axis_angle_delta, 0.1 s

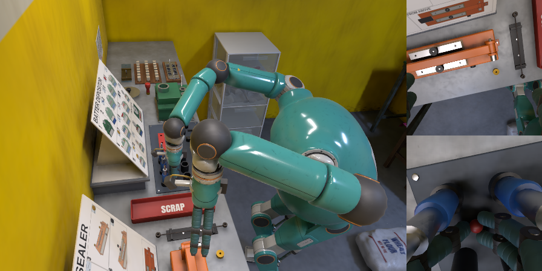R 516 82 18, -1 -1 -100, 15 -99 1, 6, tips 0 -12 145, 12 12 147, -12 9 146. L 394 464 301, 0 0 -100, 0 -100 0, 126, tips 0 75 145, 12 -74 147, -12 -74 147. Base. Camera 397 858 862, 2 -78 -63, -99 -8 7

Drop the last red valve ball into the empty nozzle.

right position: 0.0 0.0 0.9; gripper: 0.0; thumb: 0.0 0.5 -0.2; index: 0.0 -0.7 -0.2; middle: 0.0 -0.2 -0.1
left position: 0.0 0.0 0.0
base: 0.0 0.0 0.0
